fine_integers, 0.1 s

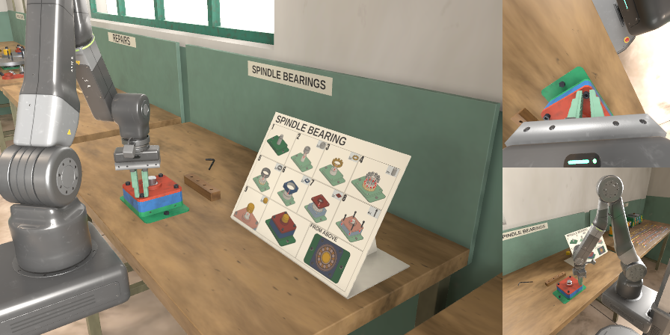R 316 164 70, 0 0 -100, -89 45 0, 12. Base. Camera -71 -929 576, 52 77 -37, 83 -56 -2
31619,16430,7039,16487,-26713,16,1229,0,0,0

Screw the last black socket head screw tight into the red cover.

31700,16436,7106,15064,-27534,24,2577,-1,-13,1
